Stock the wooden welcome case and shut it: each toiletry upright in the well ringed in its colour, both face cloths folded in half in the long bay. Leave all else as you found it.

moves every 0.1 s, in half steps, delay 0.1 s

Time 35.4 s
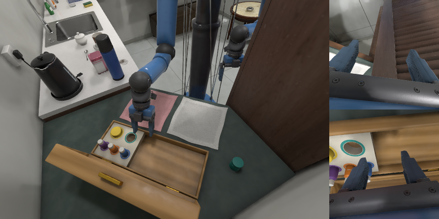C554 R465646327491591460597499476063e491613426 L576653410499597475600500497094e634611479

R617500466496474499503
R617498466496474499500
R619500467496476499500
R619500467496476499500
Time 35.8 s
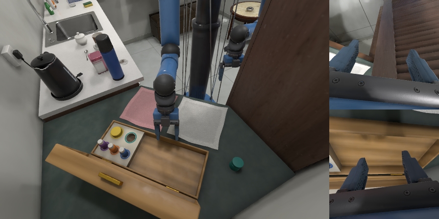C554 R492646320499590456600499495066e497613423 L576653410499597474600500497094e634611479

R618500469496476499500
R618500469497476498500
R617498466497476498504
R616498467496476499500
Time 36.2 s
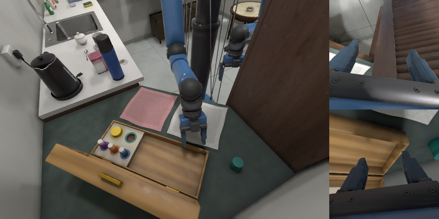C554 R518647313507589454599499513066e504610417 L576653410499597474600500497094e634611479

R615500469496476499505
R611500471496476499500
R596498476496480499500
R570498482497486501500
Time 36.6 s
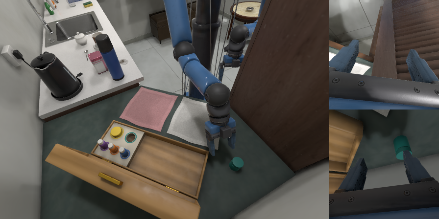C554 R544647305516587454595500531071e513604409 L576653410499597474600500497094e634611479

R538500490498490499500
R512500496
R501498498
hold
